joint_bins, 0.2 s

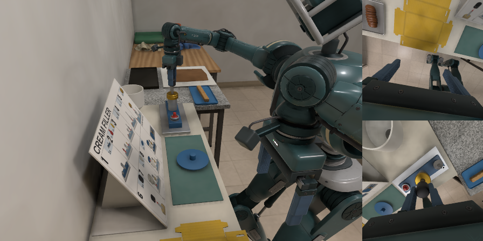R joints 101 66 -85 99 -83 104 -123, 445 -362 177, 0 -1 -100, -41 -91 0, 30. L joints 123 80 -92 120 -68 113 -135, 321 349 237, 0 -1 -100, 0 -100 1, 110. Torso joints 355. Base. Camera 531 646 567, -11 -86 -50, -99 12 0

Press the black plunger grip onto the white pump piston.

125 129 127 130 126 124 128 1 128 128 128 128 128 128 128 255 128 128 128 128
